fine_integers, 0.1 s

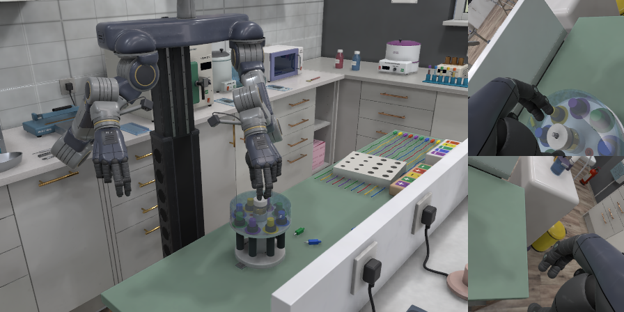R 389 -416 241, 0 0 -100, 95 -32 0, 41, tips 15 20 124, 24 76 125, 6 75 125, -10 40 66, -21 39 59. L 536 -117 195, 0 2 -100, -94 35 0, 46, tips 15 -16 125, 24 -77 126, 6 -77 126, -10 -40 66, -21 -39 60. Base. Camera 1277 -729 677, -75 54 -38, 59 80 -2
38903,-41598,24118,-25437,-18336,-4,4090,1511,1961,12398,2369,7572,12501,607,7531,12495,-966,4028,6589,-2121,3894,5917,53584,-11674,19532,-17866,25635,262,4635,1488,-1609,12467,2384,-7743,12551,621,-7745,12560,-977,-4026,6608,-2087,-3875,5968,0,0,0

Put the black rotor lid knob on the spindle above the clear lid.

40680,-37067,23325,-23997,-20161,7,4197,1512,1761,12398,2370,7564,12500,607,7631,12495,-1066,4028,6589,-2108,3866,5890,52894,-7453,20753,-17952,25723,22,4661,1514,-1625,12494,2379,-7692,12557,620,-7739,12564,-985,-4037,6522,-2061,-3865,5972,-5,-7,-1
